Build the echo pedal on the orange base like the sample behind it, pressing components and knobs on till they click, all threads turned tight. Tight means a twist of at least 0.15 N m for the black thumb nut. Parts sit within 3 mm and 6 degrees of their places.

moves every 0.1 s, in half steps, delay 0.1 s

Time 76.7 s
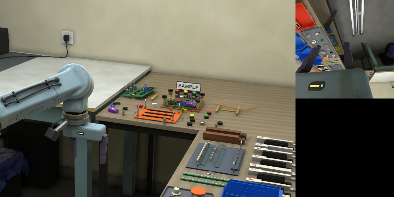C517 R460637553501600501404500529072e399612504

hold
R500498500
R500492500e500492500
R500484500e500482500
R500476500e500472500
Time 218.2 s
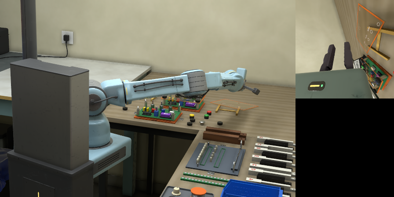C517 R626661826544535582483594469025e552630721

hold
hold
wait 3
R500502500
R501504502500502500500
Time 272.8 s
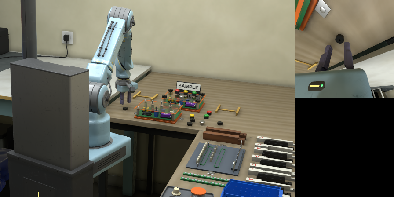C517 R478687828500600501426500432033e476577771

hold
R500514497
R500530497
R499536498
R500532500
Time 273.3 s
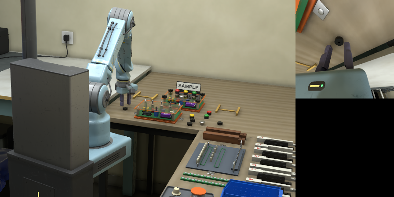C517 R478691828500600501426500432033e477579772

R501520502
R503510503
hold
hold
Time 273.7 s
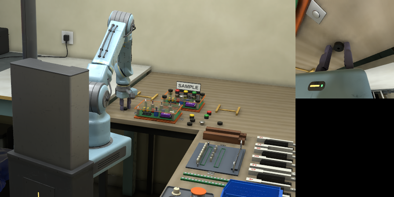C517 R478695828500600501426500432033e477582774

hold
R500500500500500500467
hold
hold
hold
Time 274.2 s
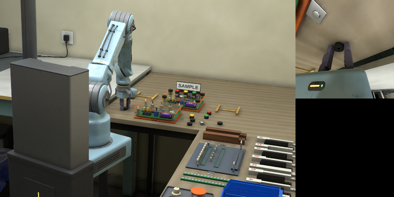C517 R478695828500600501426500432024e477582774

hold
hold
R502488499
R502466499
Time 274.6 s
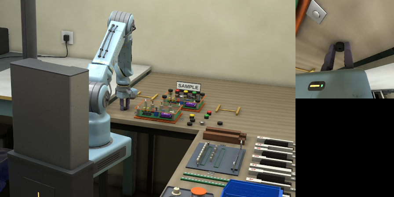C517 R478695828500600501426500432023e477582774

R514450501500492500500
R538446504500478500500
R561452506500466500500
R573460505500460500500
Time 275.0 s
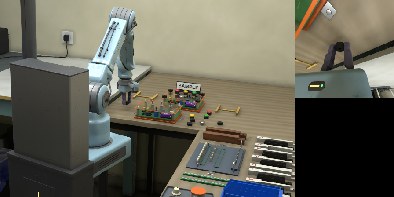C517 R482686828500600501432501427023e480577770

R579466506500456500500
R580468507500454500500
R566482506500462500500
R539504503500476500500
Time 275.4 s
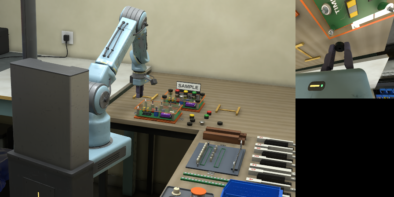C517 R500678829500600501459501409023e491576764

R520514501500488500500
R508510501
hold
hold
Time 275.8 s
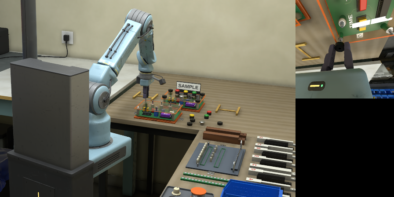C517 R506679829500600501470501405023e496579764

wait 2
R497504500
R499508498
R500510500
R500510500
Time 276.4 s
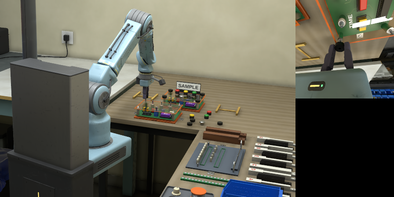C517 R505680829500600501470501405023e496579764

R500508500
R500506500
hold
hold
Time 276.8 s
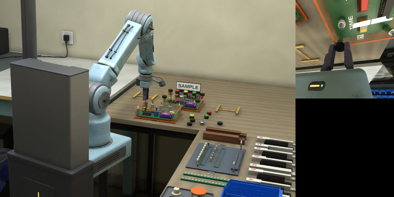C517 R505682829500600501470501405023e496580765

hold
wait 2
R500502500500508500500
R497506500500522500500
R496506501500550500500
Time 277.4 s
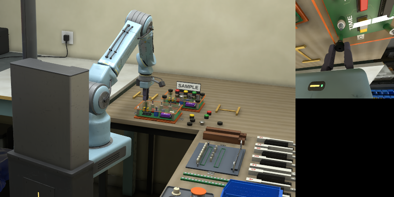C517 R505682829500600501465501406023e496580765

R493504504500578500500
R492502507500592500500
R495502507500590500500
R498502504500554500500
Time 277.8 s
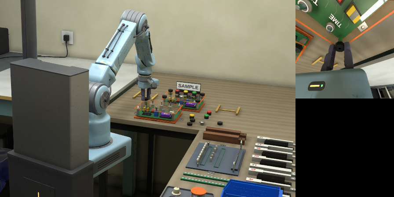C517 R504683831500600501420501440023e490580768

R498502501500520500500
R500502500
hold
hold
R500502500500500500510
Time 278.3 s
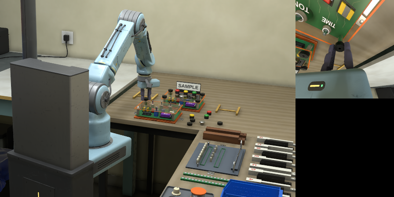C517 R504683831500600501411501454023e488580769

R500502500500500500509
hold
hold
R501500510
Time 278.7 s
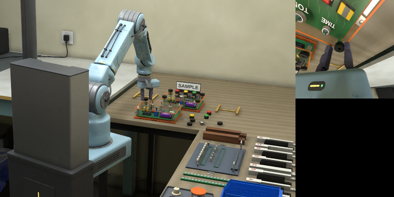C517 R503683831500600501411500455032e488580769

R502500527500502500500
R510500536
R531498536
R546498513
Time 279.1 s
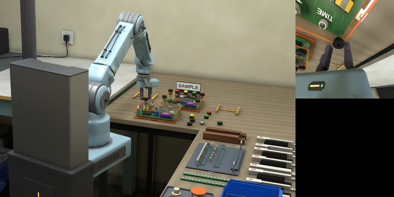C517 R503683835499600500411500455032e487583771

R545498488
R532498467
R518498453
R493498461
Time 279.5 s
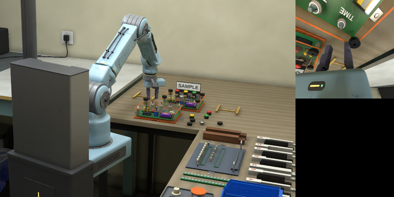C517 R511683834500600501410500456032e492584770

R471500470
R461500489
R461500510
R464500531
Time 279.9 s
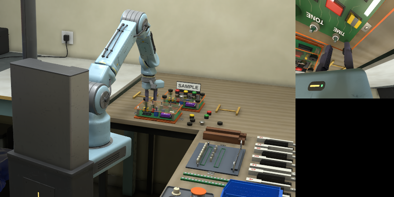C517 R508683828501600501410501456032e490579767

R478500551
R507502544
R530500532
R545500512
